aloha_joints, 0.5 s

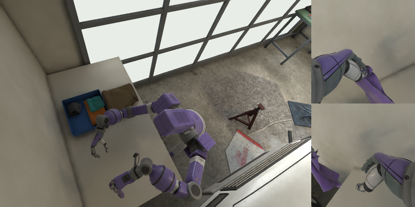R joints 72 32 -5 94 75 -75 40, 611 -161 243, 1 86 -52, 100 0 2, 45, tips 15 17 124, 21 77 126, 4 77 126, -13 77 122. L joints 143 32 -86 97 60 -74 63, 632 59 378, 37 -4 -93, -92 9 -37, 0, tips 17 -44 122, 22 -57 125, 4 -56 124, -13 -53 122. Torso joints 371. Base. Camera 618 144 1469, -38 -30 -87, -79 59 15
[2.502, 0.567, -1.499, 1.685, 1.043, -1.295, 1.102, 0.00, 0.017, -0.044, 0.122, 0.022, -0.057, 0.125, 0.004, -0.056, 0.124, -0.013, -0.053, 0.122, 1.261, 0.555, -0.094, 1.644, 1.302, -1.305, 0.694, 0.47, 0.015, 0.017, 0.124, 0.021, 0.077, 0.126, 0.004, 0.077, 0.126, -0.013, 0.077, 0.122, 0.371, 0.000, 0.000, 0.000]

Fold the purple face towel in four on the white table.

[2.603, 0.585, -1.450, 1.678, 1.112, -1.353, 1.058, 0.00, 0.018, -0.063, 0.113, 0.020, -0.044, 0.120, 0.005, -0.052, 0.122, -0.013, -0.053, 0.122, 1.228, 0.534, -0.042, 1.616, 1.369, -1.285, 0.695, 0.48, 0.015, 0.017, 0.124, 0.021, 0.077, 0.126, 0.004, 0.078, 0.126, -0.013, 0.078, 0.122, 0.371, 0.000, 0.000, 0.000]
